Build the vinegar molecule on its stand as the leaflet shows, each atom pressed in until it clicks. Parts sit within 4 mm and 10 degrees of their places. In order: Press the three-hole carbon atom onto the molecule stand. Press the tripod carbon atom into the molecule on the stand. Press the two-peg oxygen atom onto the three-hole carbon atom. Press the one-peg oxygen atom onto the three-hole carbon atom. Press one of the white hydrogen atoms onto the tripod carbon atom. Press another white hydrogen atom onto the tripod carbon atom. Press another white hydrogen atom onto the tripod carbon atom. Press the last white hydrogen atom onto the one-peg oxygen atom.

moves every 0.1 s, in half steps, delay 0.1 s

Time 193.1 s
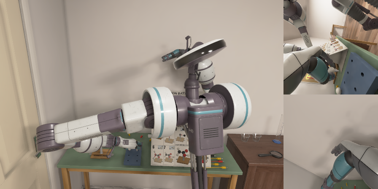C519 R546554617407538501506512599119t521486652i530630654m506630655e641636598 L496705560537561570407528524015t521460653i534423654m508425654e402621448

Lt502477492i498512496m500512495
L497496499501498497500i498512496m500511495
L488478493497492485500
L480460487496484472500
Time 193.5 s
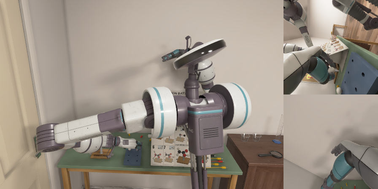C519 R546554617407538501506512599119t521486652i530630654m506630655e641635598 L496704560537560571407530523016t521460653i534423655m509425654e402620446

L473454484496480467500t502475492i497513496m499512495
L469456485496480467500t503472490i497514495m499514494
L463460483497480466500t503469488i497516494m499516493
L459466484497480466500t503467487i497517494
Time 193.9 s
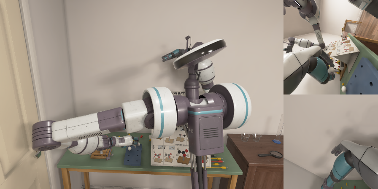C519 R546554617407538501506512599119t521486652i530630654m506630655e641636598 L491695557540555573414549510016t521460653i534423655m509425654e402614441

L455470482497480466500
L452474481497480466500m499516492
L448478481497480466500
L447484480497480466500
